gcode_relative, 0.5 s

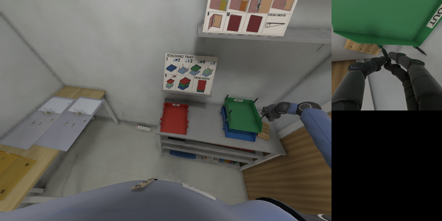R 810 -752 231, 48 -34 -81, 88 21 43, 0, tips 0 -12 176, 15 12 179, -15 3 175. Base. Camera 131 1 977, 62 10 -78, 15 -99 -1

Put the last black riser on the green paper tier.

G91 G1 X0.9 Y-0.3 Z-2.5 A-0.7 B2.0 C0.0 S0.0
